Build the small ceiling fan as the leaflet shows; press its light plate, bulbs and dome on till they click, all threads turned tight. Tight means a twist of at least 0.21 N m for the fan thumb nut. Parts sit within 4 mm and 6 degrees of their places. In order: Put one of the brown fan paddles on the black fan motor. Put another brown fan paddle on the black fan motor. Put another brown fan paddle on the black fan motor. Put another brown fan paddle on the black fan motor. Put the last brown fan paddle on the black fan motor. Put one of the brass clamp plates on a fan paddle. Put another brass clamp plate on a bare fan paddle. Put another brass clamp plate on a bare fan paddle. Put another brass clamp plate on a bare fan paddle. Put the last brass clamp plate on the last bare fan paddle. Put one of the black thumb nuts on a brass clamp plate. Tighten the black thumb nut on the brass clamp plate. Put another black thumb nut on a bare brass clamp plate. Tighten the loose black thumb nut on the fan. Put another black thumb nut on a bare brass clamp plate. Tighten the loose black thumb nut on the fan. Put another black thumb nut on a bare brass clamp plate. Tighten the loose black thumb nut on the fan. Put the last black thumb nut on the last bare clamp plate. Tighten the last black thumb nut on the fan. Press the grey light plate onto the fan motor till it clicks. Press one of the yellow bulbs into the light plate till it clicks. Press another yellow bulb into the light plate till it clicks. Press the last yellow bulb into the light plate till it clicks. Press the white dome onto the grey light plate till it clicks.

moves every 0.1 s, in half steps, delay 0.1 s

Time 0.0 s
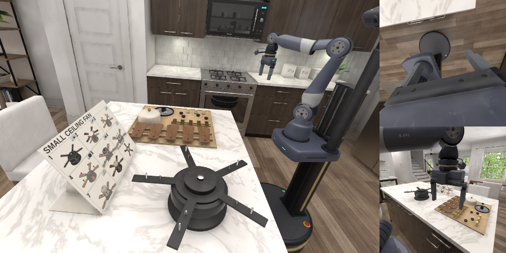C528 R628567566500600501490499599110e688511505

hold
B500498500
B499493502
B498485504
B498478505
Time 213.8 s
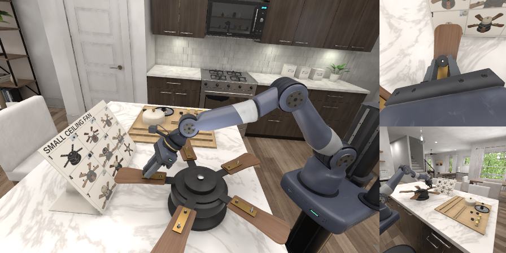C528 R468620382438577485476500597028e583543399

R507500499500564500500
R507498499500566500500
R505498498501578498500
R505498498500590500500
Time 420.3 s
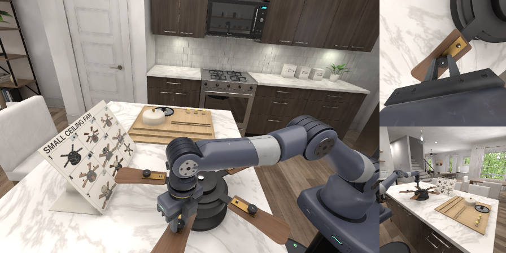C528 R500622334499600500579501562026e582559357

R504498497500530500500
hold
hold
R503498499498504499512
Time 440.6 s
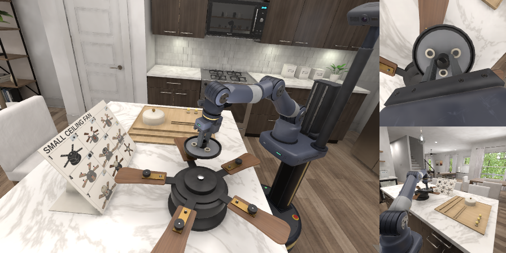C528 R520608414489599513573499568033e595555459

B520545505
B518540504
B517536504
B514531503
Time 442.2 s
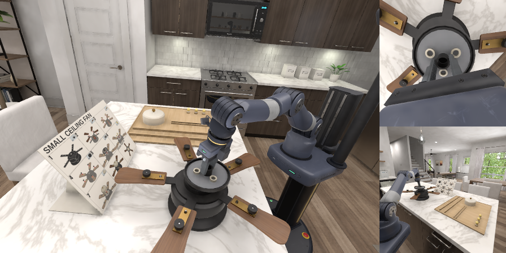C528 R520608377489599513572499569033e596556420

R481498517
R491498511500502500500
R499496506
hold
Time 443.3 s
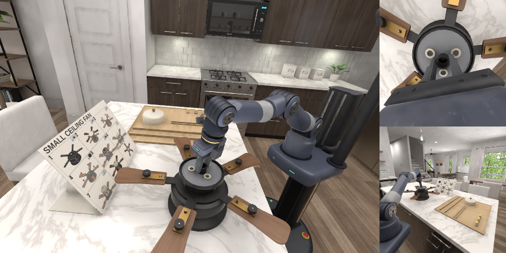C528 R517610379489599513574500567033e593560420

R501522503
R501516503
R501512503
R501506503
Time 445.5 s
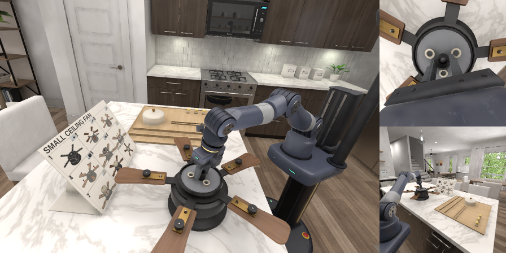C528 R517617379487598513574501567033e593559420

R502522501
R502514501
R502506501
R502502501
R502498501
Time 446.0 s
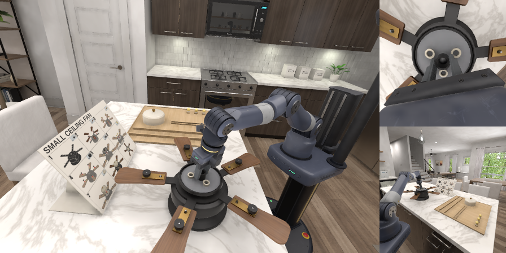C528 R517617379487598513574501567033e594559421

R502496501
R502494501
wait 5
R502496501500498500513
hold
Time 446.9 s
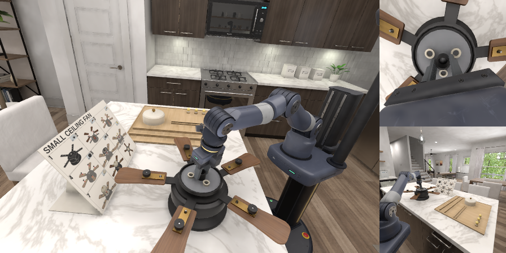C528 R517617379488598513574500567033e594558421

hold
hold
R501486503
R501462503
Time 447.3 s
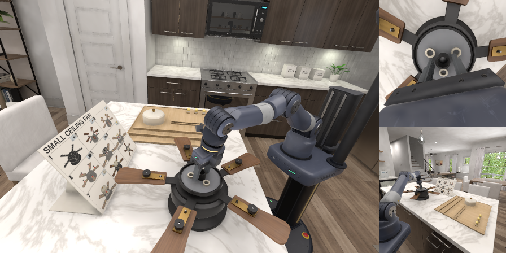C528 R517617379488598513574500567046e594558421

R502450522500500500496
R501452556502504501500
R502466592502506501500
R502490620503508499500
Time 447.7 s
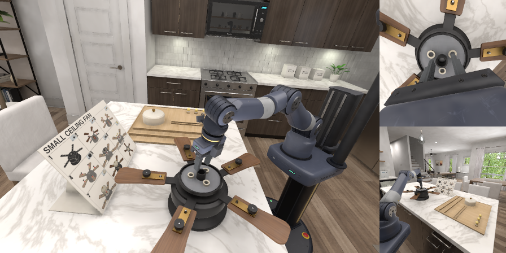C528 R517608384488598514575500567042e595554424

R502506633503510499500
R501512635502510501500
R502514633502510501500
R504514634504510502500
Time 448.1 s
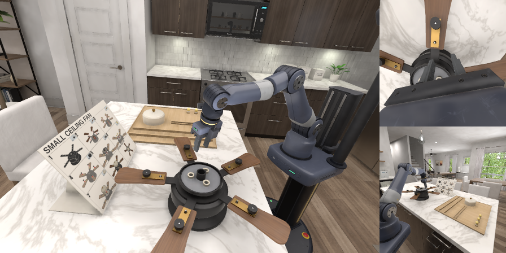C528 R517608411488598516579499561042e600538439

R502514633504508502500
R503514636504510500500
R502516633504510500500
R503516632502510501500
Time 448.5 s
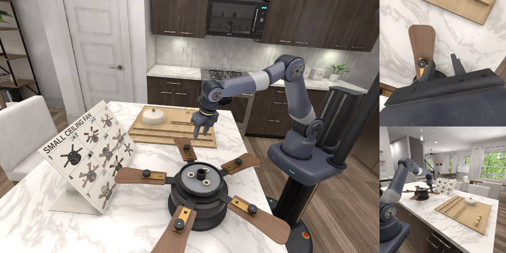C528 R518611440489598519583499556042e604531452

R502516633502510501500
R502518633504508502500
R501520631504508502500
R501520631504510502500
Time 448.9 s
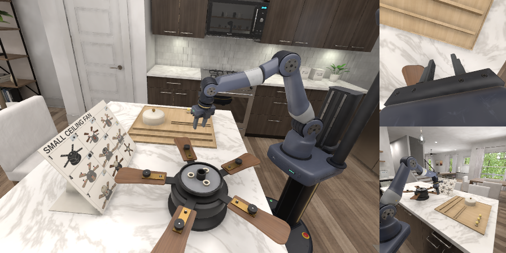C528 R519616469490597521587498550042e604529463

R500524632504510502500
R500524632504510502500
R501522631504510502500
R502522629504508502500
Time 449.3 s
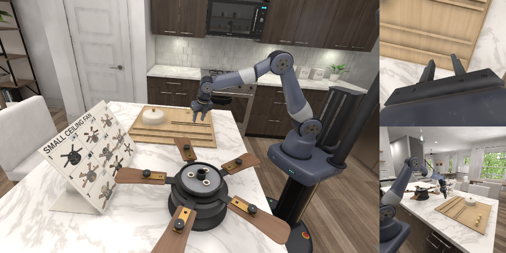C528 R519621498490597524590498543042e603530474

R502522629504508502500
R499522630505510503500
R501522631505510503500
R501522631504508502500
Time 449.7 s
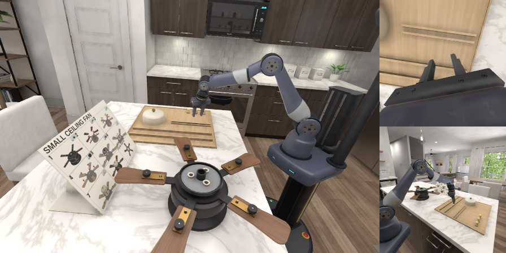C528 R520626527491596527593499537042e599535487

R501522631504508502500
R499524630504510502500
R499522630505510503500
R500522628504508505500
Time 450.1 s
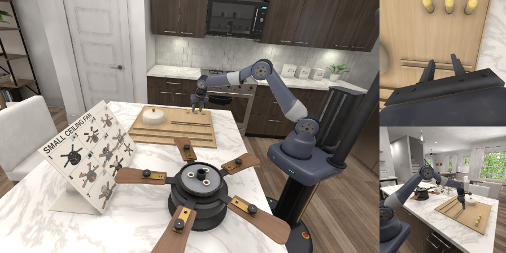C528 R521631555492595529595499530042e596545501

R501518615503508504500
R501516598504508502500
R501512573
R502508551504502502500
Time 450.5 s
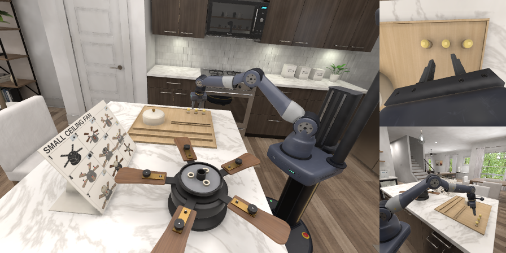C528 R521636581492595532597500524042e593559514

R501502530502502501500
hold
hold
R501498498
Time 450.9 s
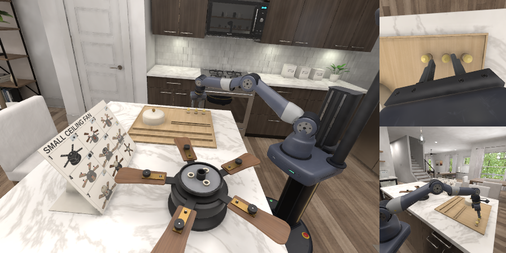C528 R521637589492594533597500523042e592566518

hold
hold
hold
hold
R503496495
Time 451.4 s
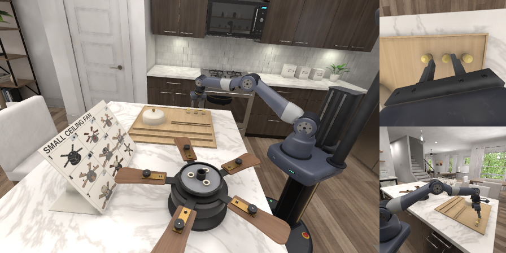C528 R521637589492594533597500523042e592566518

hold
hold
hold
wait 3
R506504501
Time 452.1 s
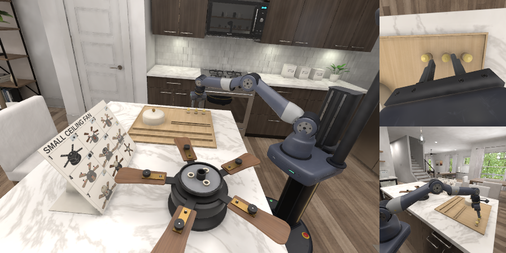C528 R521637588492594533597500523042e592565518

R510510503502500501500
R509510505
R506510501
R504518500
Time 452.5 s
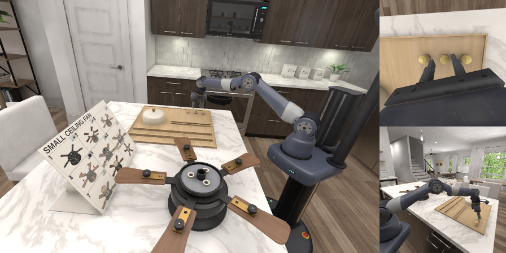C528 R523639589492594534597500523042e593565518

R503524499
R503522499
R501514498
R501508498
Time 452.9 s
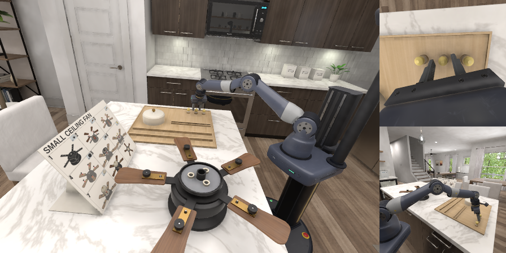C528 R523644589492594533597500523042e592566519

R501506498
hold
hold
R503498499500500500472
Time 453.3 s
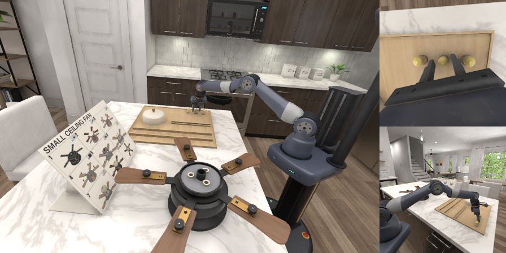C528 R523645589492594534597500523042e592567519

hold
hold
hold
hold
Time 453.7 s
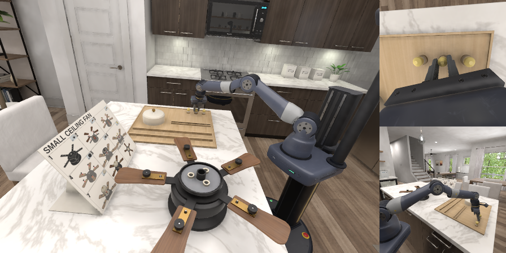C528 R523646589492594533597500523022e592567519

hold
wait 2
R501468498499500502490
R502438492
R500428466500496500500
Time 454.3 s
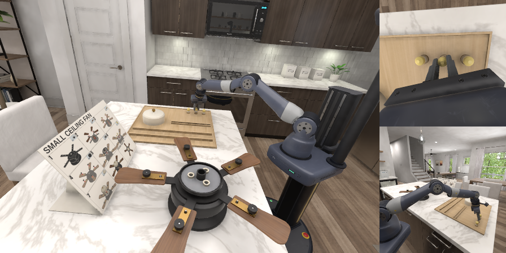C528 R523641589491594533597501523021e592566519

R499438431499488497500
R496448395497482496500
R497462373496478498500
R496472363496476498500
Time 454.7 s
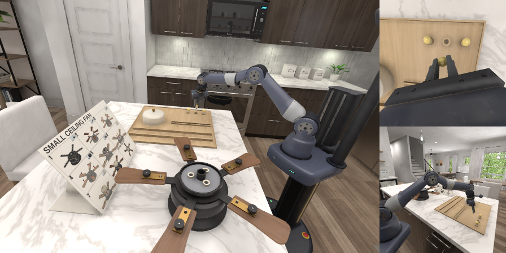C528 R521629572490594531595500533021e595552510

R496476363495476497500
R495476365495476497500
R496476363496476498500
R496476363496478498500
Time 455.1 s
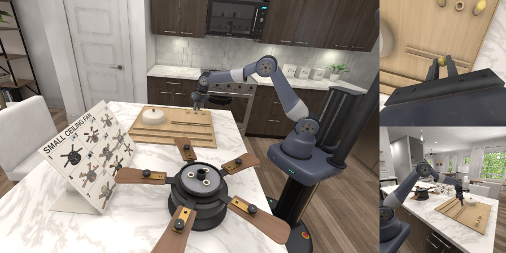C528 R519624542486595527587499549021e599538495

R495478365496478498500
R495478365498476499500
R496476363498474499500
R495476365498476499500
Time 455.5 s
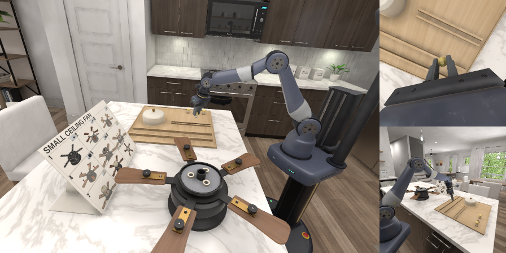C528 R517619513482596523577499564021e603531482

R495476365497476501500
R495476365497476501500
R495478365498476499500
R495478365498476499500
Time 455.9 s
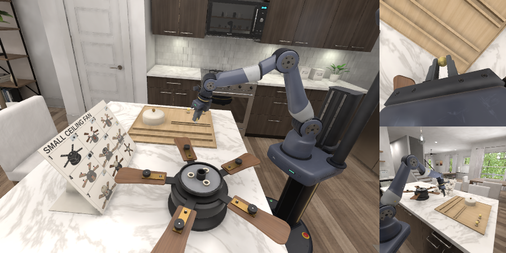C528 R515614483478596518564500577021e607527470

R495478365497476501500
R495480365499476502500
R493484364499474502500
R493486364499474502500
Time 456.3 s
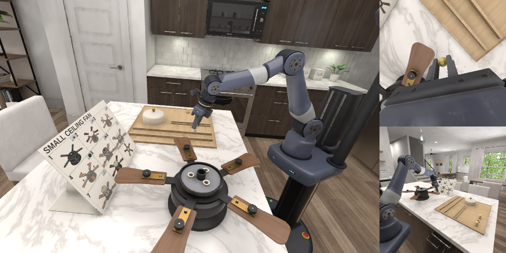C528 R513610453475596514549500587021e607527460

R495486365498476504500
R495488365500476504500
R495490365501476503500
R493492364501476503500
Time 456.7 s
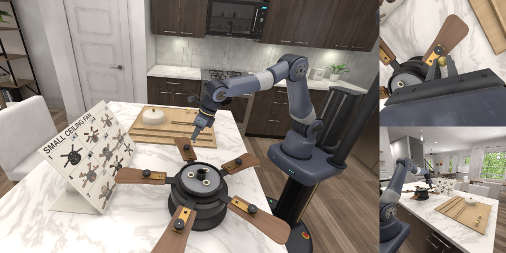C528 R511607423471595509532500595021e605530448

R494490366500476504500
R494490374500476504500
R494490387501480503500
R495494413499484502500
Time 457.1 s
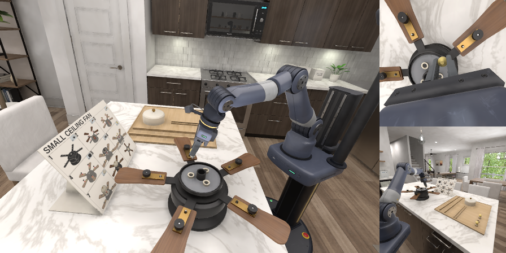C528 R508606394468595505515500599021e601539435

R498496437499488502500
R501494462499492502500
R499496477499496502500
R499498486499498502500
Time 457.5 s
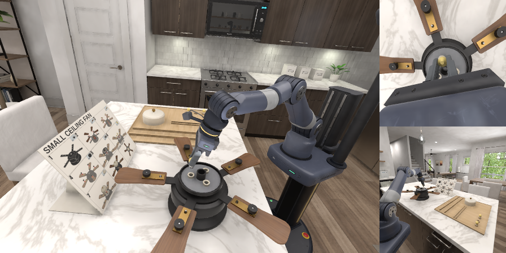C528 R507605381467594502507500600021e598547427

R499498493500498500500
R501498498
hold
hold
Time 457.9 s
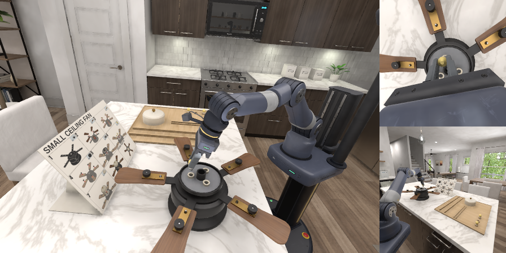C528 R507605379466594502506500600021e597549425

hold
hold
R502498505
R501498507
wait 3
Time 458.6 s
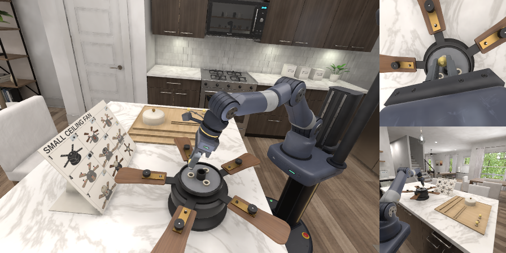C528 R507605380466594502506500600021e598548426

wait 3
R504518502499500502500
R505534503
R504534502
R501522503
R501516503
